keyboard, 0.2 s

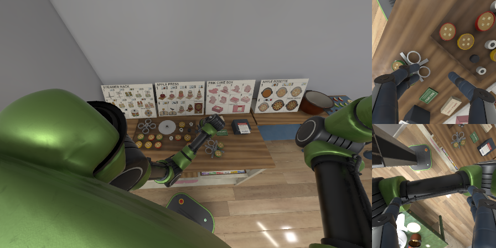R 300 205 17, 0 100 0, 54 0 84, 126, tips 0 -75 146, 12 74 147, -12 74 147. L 122 757 452, 1 100 0, -55 1 83, 56, tips 0 37 145, 12 -36 147, -12 -36 147. Base. Head 33 54. Camera 1706, 0 81 59, 100 0 0

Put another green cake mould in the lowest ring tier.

L> a48 f8 w6
